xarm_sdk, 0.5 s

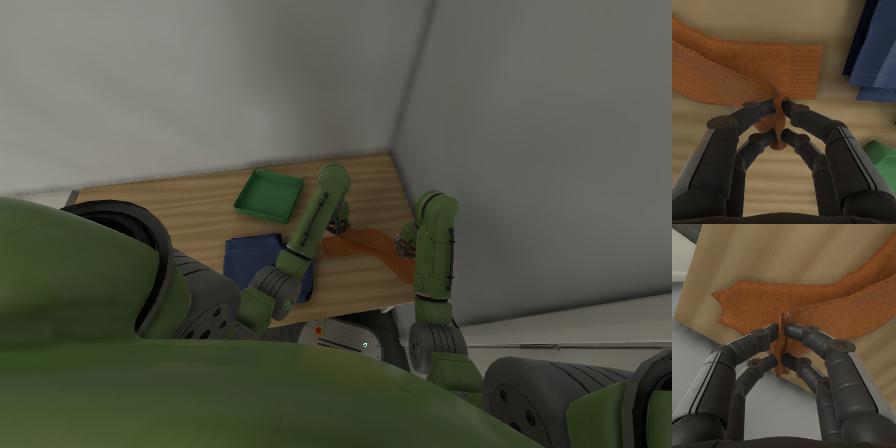R 436 -142 86, 0 0 -100, 48 87 -1, 1, tips 18 -9 147, 18 8 147, -18 3 146, -18 -13 146. L 457 117 89, 0 0 -100, -40 91 0, 0, tips 18 2 147, 18 -13 147, -18 -12 147, -18 3 148. Base. Camera 96 17 791, 46 12 -88, 26 -97 0
right.set_servo_cartesian([436.3, -141.7, 85.9, -179.6, -0.1, 151.0])
right.set_gripper_position(8)
right.move_thumb(18.4, -9.1, 146.8)
right.move_index(18.4, 8.1, 146.6)
right.move_middle(-18.4, 3.1, 146.3)
right.move_ring(-18.4, -13.1, 146.3)
left.set_servo_cartesian([456.9, 117.4, 88.8, -179.8, -0.2, -156.2])
left.set_gripper_position(0)
left.move_thumb(18.1, 2.4, 147.3)
left.move_index(18.4, -13.2, 147.1)
left.move_middle(-18.4, -11.9, 147.1)
left.move_ring(-18.4, 3.2, 147.6)
base.move(0.0, 0.0, 0.0)

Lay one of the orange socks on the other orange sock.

right.set_servo_cartesian([426.1, -145.7, 79.6, -179.6, -0.1, 150.5])
right.set_gripper_position(0)
right.move_thumb(18.5, 20.1, 129.0)
right.move_index(18.4, -30.9, 119.7)
right.move_middle(-18.4, -33.7, 118.5)
right.move_ring(-18.4, 25.7, 121.5)
left.set_servo_cartesian([445.4, 112.0, 82.4, -179.8, -0.2, -156.2])
left.set_gripper_position(1)
left.move_thumb(18.1, -27.0, 127.6)
left.move_index(18.4, 27.8, 120.3)
left.move_middle(-18.4, 28.7, 120.4)
left.move_ring(-18.4, -36.4, 116.9)
